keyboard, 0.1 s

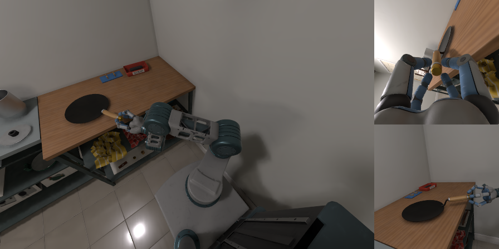R -387 612 485, -91 0 41, -17 91 -38, 38, tips 0 -28 158, 29 0 157, 0 28 158, -29 0 158. Base. Camera 664, 0 81 59, 100 0 0

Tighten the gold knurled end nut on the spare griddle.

> i10 l4 x1
